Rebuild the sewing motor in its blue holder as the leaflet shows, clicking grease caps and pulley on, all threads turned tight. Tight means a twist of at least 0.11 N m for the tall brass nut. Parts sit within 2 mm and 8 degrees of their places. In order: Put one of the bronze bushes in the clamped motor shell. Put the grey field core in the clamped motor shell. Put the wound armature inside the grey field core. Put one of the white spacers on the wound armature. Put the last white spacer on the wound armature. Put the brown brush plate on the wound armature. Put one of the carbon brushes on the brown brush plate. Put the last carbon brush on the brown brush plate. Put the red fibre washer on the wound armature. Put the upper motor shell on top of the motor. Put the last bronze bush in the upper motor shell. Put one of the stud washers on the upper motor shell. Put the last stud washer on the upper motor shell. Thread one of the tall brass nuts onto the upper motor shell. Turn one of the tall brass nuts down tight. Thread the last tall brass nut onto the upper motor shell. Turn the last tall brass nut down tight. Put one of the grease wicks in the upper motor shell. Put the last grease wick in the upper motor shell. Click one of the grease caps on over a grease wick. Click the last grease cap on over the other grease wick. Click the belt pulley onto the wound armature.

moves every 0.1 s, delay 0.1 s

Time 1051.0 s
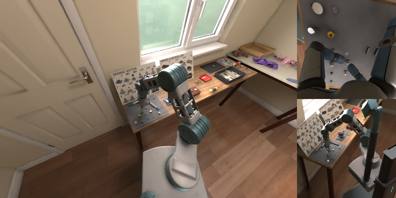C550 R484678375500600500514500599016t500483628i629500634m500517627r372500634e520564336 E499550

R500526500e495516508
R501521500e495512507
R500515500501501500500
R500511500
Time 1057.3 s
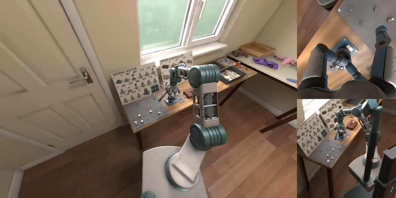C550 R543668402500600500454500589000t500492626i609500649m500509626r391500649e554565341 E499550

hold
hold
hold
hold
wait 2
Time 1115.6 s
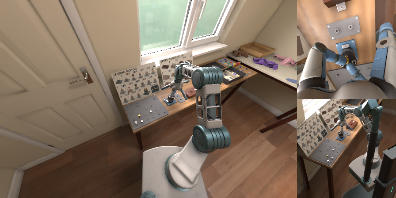C550 R552665406500600501440501420006t500488627i616500645m500513627r381500642e559568342 E499550

R500503500500555500500i496500503m500493495
R500502500500555500500
R500502500499556500500i497500502m500492494r502500501
R500502500500556501500t500505496i497500502r502500502e500501502
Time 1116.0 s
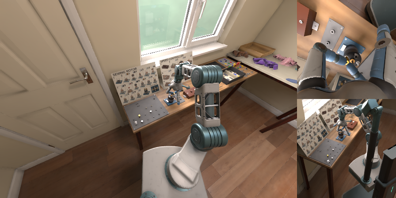C550 R552665406501600501401501489006t500488627i612500648m500513627r383500644e558567343 E499550

R500502500500555501500i496500502m500491493r503500502
R500502500500555500500i496500502r505500504
R500502500499556500500
R500502500500556500500t500506495i497500502m500490491r504500503
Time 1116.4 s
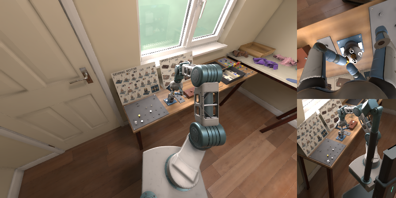C550 R552665406500600501424500565006t500488627i607500650m500513627r386500647e557566343 E499550

R500502501500555500500i497500502m500489491r501500500
R500502501500555500500
R500502500500556501500t500507494i497500502m500488490r501500500
R500502500500556501500i497500502r506500504
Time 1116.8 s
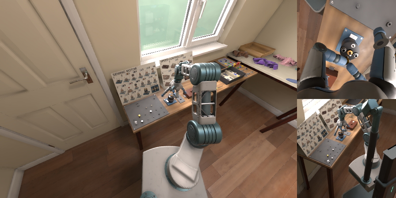C550 R552665406501600500495500600006t500488627i604500652m500513627r389500649e556564344 E499550

R500502500500555500500t500508494i497500502m500488489r507500504e499500502
R500502500500555500500i497500501m500488489r507500504
R500502500500556500500
R500502500500556500500i498500501r506500503
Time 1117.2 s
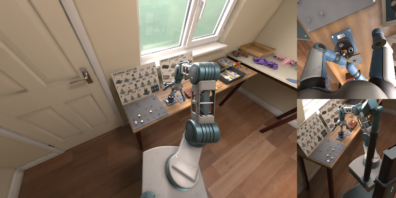C550 R552665406500600501569499573005t500488627i601500655m500512627r396500652e555564344 E499550

R500502500500554500500
R500502500500545500500
R500502500500533500500t500508493i498500501r503500501
R500502500500519500500
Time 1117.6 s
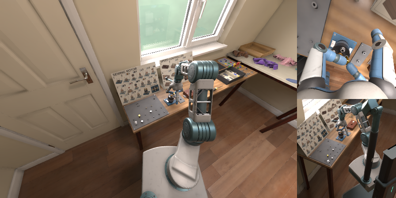C550 R552665406500600500600500506005t500488627i599500655m500512627r401500655e553563345 E499550

hold
hold
R500500500500499500500
hold
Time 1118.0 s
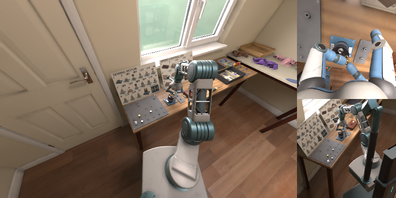C550 R552665406500600500600500490006t500488627i598500656m500513627r403500656e552562345 E499550

hold
hold
hold
Rt500504496m500493494
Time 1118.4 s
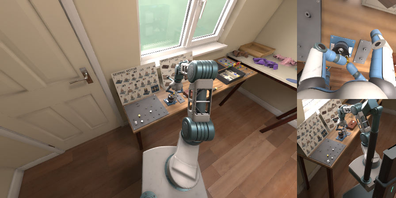C550 R552665406500600500600500491006t500488627i598500656m500513628r403500656e552562345 E499550

Rt500500499m500500499
Rt500498500m500502500
Rt500496500m500504500
hold
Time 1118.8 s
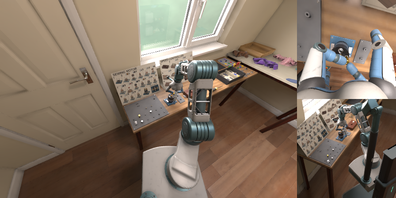C550 R552665406500600500600500491008t500486627i598500656m500514627r403500656e553562345 E499550

Ri511500494r489500494
Ri517500490r482500490
Ri517500489
Ri514500490r484500489
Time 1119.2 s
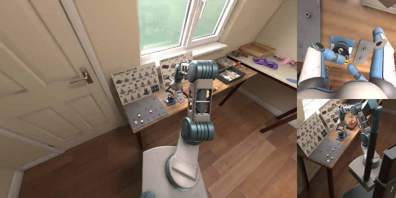C550 R552665406500600500600500491014t500484627i606500651m500517628r394500651e553562345 E499550

Ri511500491r489500491
Ri508500494r492500493
R498495499500499500500t500498500i505500496m500502500
R495486497500496500500r497500498
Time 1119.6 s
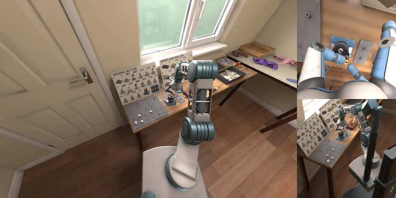C550 R552665406500600500600500491014t500483627i622500640m500517628r378500640e552562344 E499550

R487481492500488500500i501500499
R476483485500478500500
R467489480500471500500
R463494477500467500500
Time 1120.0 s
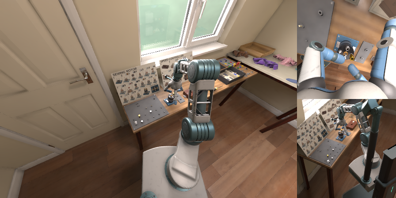C550 R546659403500600501600500509018t500482627i624500638m500518628r376500638e550558340 E499550

R462497476499466500500
R462499476499466500500
R461500476499466500500
R461500476500465500500
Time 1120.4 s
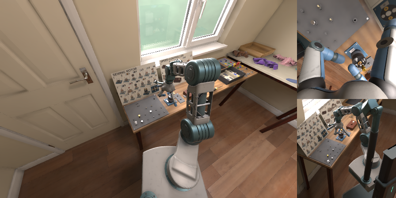C550 R530657393500600501583499555018t500482627i624500638m500519628r376500638e545554333 E499550

R461500476500465500500
R462500476499466500500
R462500476499466500500
R461501476499466500500
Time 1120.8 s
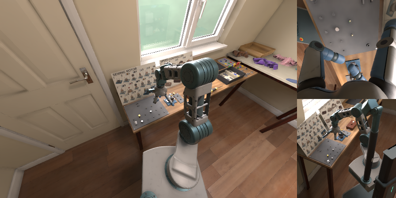C550 R514657382500600501545499589018t500482627i624500638m500519628r376500638e539552327 E499550

R461501476499466501500
R462502476499466501500
R462504476500466500500
R462506476500466500500
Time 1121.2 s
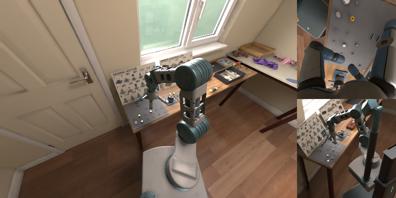C550 R498658372500600500495500600018t500482627i624500638m500519628r376500638e533551324 E499550

R464510477500468500500
R467513479500471500500
R472515483500475500500
R479518488500481500500e485509504
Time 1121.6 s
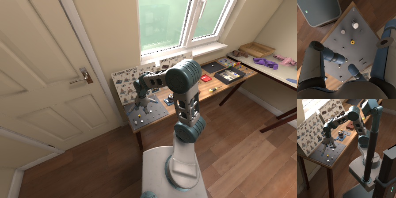C550 R482662362500600500449500586018t500482627i624500638m500519628r376500638e524552323 E499550

R487518492500488501500
R494516496500495501500
R498511498500498500500
hold
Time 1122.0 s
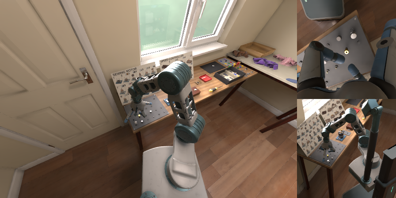C550 R476669358500600500433500574018t500482627i624500638m500519628r376500638e518556325 E499550

hold
R500500500
hold
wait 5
R500508499
